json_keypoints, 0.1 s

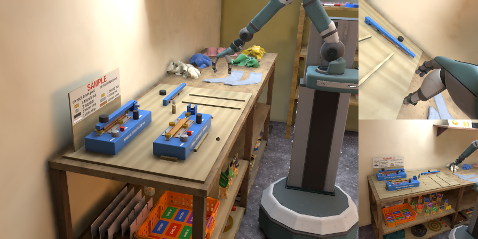R 20 -555 136, 2 -2 -100, -13 -99 1, 68, tips 15 5 127, 24 86 125, 7 89 125. Base. Camera 2151 -154 701, -89 -27 -37, -29 96 1
{"arm": {"points": [17.8, -553.0, 256.2, 25.8, -511.4, 135.6, 14.5, -598.6, 136.8], "thumb": [15.5, 4.7, 126.5], "index": [24.0, 86.5, 125.5], "middle": [6.5, 88.9, 125.2]}, "base": [0.0, 0.0, 0.000]}

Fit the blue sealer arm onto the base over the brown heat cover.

{"arm": {"points": [37.9, -580.6, 249.0, 46.9, -544.7, 128.6, 38.3, -621.0, 129.7], "thumb": [15.5, 5.8, 124.5], "index": [24.0, 74.5, 125.5], "middle": [6.5, 76.9, 125.2]}, "base": [-0.1, 0.0, 0.000]}
